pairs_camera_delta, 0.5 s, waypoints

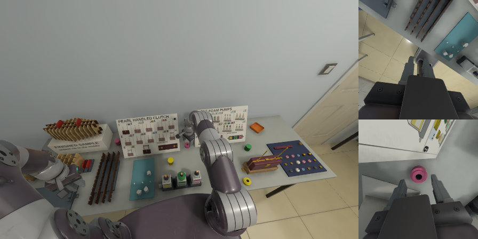R 65 173 1013, 0 69 73, 65 55 -52, 60. L -439 287 570, 0 69 72, 85 -38 36, 22. Base. Camera 912, 0 -69 -73

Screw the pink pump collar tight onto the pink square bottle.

R: position x=+1 y=+29 z=+29 rotation rx=+0.0 ry=-0.1 rz=+0.0 | L: position x=+0 y=+0 z=+0 rotation rx=+0.1 ry=-0.1 rz=+0.0 | base forward=+0 left=+0 turn_left=+0.0
